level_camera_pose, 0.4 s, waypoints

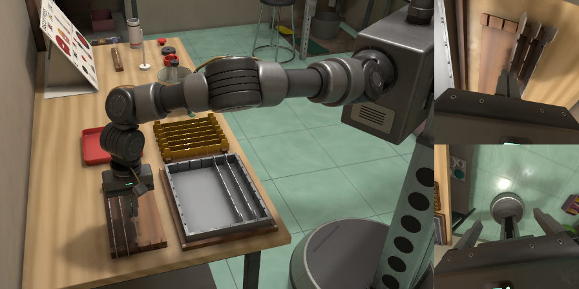R 337 493 1450, 0 100 0, 68 0 73, 110. L -202 779 814, 0 100 0, -96 0 -28, 1. Camera 826, 0 58 81, 100 0 0
R584623613500600500568500573110 L450695454500600500404500472001

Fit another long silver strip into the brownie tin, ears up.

R585623613500600500568500573110 L465685458500600501404500473000
